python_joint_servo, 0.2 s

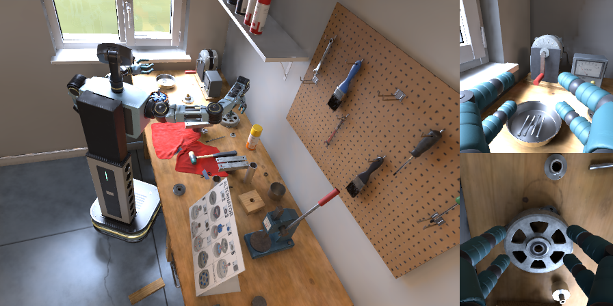R joints 118 78 -110 68 92 -99 -140, 440 -579 126, 0 -1 -100, -64 77 0, 63, tips 18 -39 131, 19 40 131, -19 39 131, -19 -39 131. L joints 13 18 -18 129 -151 42 -90, 540 61 200, 82 -58 0, -58 -82 0, 45, tips 19 30 131, 19 -31 131, -19 -31 131, -19 31 131. Torso joints 675. Base. Camera -1031 -692 1281, 69 3 -72, 25 -95 19
right.servo_j([2.063, 1.353, -1.918, 1.179, 1.612, -1.734, -2.451])
right.gripper.move(0.063)
right.move_thumb(0.018, -0.039, 0.131)
right.move_index(0.019, 0.040, 0.131)
right.move_middle(-0.019, 0.039, 0.131)
right.move_ring(-0.019, -0.039, 0.131)
left.servo_j([0.224, 0.321, -0.317, 2.257, -2.636, 0.740, -1.565])
left.gripper.move(0.045)
left.move_thumb(0.019, 0.030, 0.131)
left.move_index(0.019, -0.031, 0.131)
left.move_middle(-0.019, -0.031, 0.131)
left.move_ring(-0.019, 0.031, 0.131)
torso.move(0.675)
base.move(0.000, 0.000, 0.000)

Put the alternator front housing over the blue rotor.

right.move_middle(-0.019, 0.040, 0.131)
right.move_ring(-0.019, -0.040, 0.131)
left.servo_j([0.225, 0.320, -0.318, 2.257, -2.636, 0.740, -1.565])
left.move_ring(-0.019, 0.031, 0.132)
